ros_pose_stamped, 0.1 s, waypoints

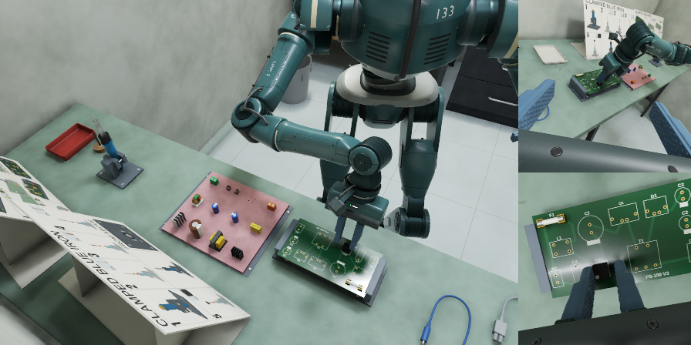R 521 -97 852, 29 -11 -95, -33 -94 1, 24. L 424 218 1039, 37 -90 -24, -91 -40 10, 110. Base. Camera 970 -136 1562, -64 -19 -74, -20 98 -8
right_pose: {position: {x: 0.5207, y: -0.0967, z: 0.8515}, orientation: {x: 0.973, y: -0.166, z: 0.154, w: 0.032}}
right_gripper: {position: 0.0239}
left_pose: {position: {x: 0.4236, y: 0.2184, z: 1.0391}, orientation: {x: 0.674, y: -0.406, z: 0.494, w: 0.370}}
left_gripper: {position: 0.1100}
base: {forward: 0.0000, left: 0.0000, turn_left: 0.000}

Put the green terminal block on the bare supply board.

right_pose: {position: {x: 0.4940, y: -0.1508, z: 0.8615}, orientation: {x: 0.985, y: -0.064, z: 0.157, w: 0.017}}
right_gripper: {position: 0.0231}
left_pose: {position: {x: 0.4235, y: 0.2183, z: 1.0392}, orientation: {x: 0.674, y: -0.407, z: 0.494, w: 0.369}}
base: {forward: -0.0004, left: 0.0000, turn_left: 0.000}
